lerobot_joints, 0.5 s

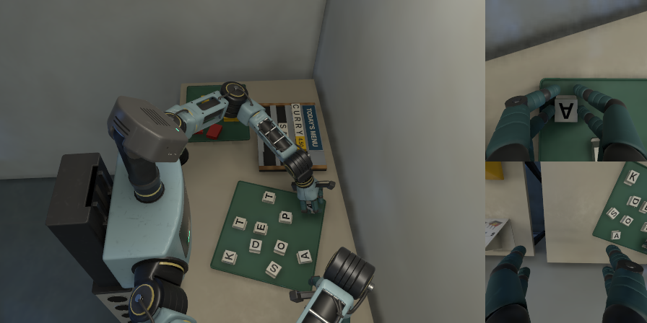R joints 121 60 -96 106 111 -106 -42, 427 -262 302, 0 0 -100, 0 100 0, 112, tips 19 -66 131, 19 66 131, -19 66 131, -19 -66 131. L joints 71 49 -88 106 60 -65 132, 526 155 31, 36 -13 -93, -34 -94 0, 17, tips 19 17 129, 19 -16 129, -19 -24 131, -19 24 131. Torso joints 682. Base. Camera 225 -491 1162, 5 60 -80, 100 -8 0
{"right_j1.pos": 120.8, "right_j2.pos": 60.0, "right_j3.pos": -95.7, "right_j4.pos": 105.7, "right_j5.pos": 110.9, "right_j6.pos": -105.9, "right_j7.pos": -42.1, "right_grip.pos": 100, "right_thumb_x.pos": 18.6, "right_thumb_y.pos": -65.9, "right_thumb_z.pos": 131.1, "right_index_x.pos": 18.6, "right_index_y.pos": 65.8, "right_index_z.pos": 131.2, "right_middle_x.pos": -18.6, "right_middle_y.pos": 65.7, "right_middle_z.pos": 131.2, "right_ring_x.pos": -18.6, "right_ring_y.pos": -65.7, "right_ring_z.pos": 131.2, "left_j1.pos": 71.2, "left_j2.pos": 48.5, "left_j3.pos": -87.6, "left_j4.pos": 105.5, "left_j5.pos": 59.8, "left_j6.pos": -65.0, "left_j7.pos": 132.1, "left_grip.pos": 15, "left_thumb_x.pos": 18.6, "left_thumb_y.pos": 17.4, "left_thumb_z.pos": 129.3, "left_index_x.pos": 18.6, "left_index_y.pos": -15.7, "left_index_z.pos": 128.5, "left_middle_x.pos": -18.6, "left_middle_y.pos": -23.7, "left_middle_z.pos": 130.8, "left_ring_x.pos": -18.6, "left_ring_y.pos": 24.0, "left_ring_z.pos": 130.6, "t1.pos": 681.6, "forward.pos": 0.0, "left.pos": 0.0, "turn_left.pos": 0.0}

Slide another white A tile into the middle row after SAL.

{"right_j1.pos": 120.9, "right_j2.pos": 60.0, "right_j3.pos": -95.7, "right_j4.pos": 105.7, "right_j5.pos": 110.9, "right_j6.pos": -105.9, "right_j7.pos": -42.0, "right_grip.pos": 100, "right_thumb_x.pos": 18.6, "right_thumb_y.pos": -65.8, "right_thumb_z.pos": 131.2, "right_index_x.pos": 18.6, "right_index_y.pos": 65.7, "right_index_z.pos": 131.2, "right_middle_x.pos": -18.6, "right_middle_y.pos": 65.7, "right_middle_z.pos": 131.2, "right_ring_x.pos": -18.6, "right_ring_y.pos": -65.7, "right_ring_z.pos": 131.2, "left_j1.pos": 74.1, "left_j2.pos": 52.6, "left_j3.pos": -84.7, "left_j4.pos": 108.0, "left_j5.pos": 67.6, "left_j6.pos": -66.3, "left_j7.pos": 119.9, "left_grip.pos": 14, "left_thumb_x.pos": 18.6, "left_thumb_y.pos": 17.1, "left_thumb_z.pos": 129.2, "left_index_x.pos": 18.6, "left_index_y.pos": -15.1, "left_index_z.pos": 128.2, "left_middle_x.pos": -18.6, "left_middle_y.pos": -14.7, "left_middle_z.pos": 128.4, "left_ring_x.pos": -18.6, "left_ring_y.pos": 14.8, "left_ring_z.pos": 128.2, "t1.pos": 681.6, "forward.pos": 0.0, "left.pos": 0.0, "turn_left.pos": 0.0}
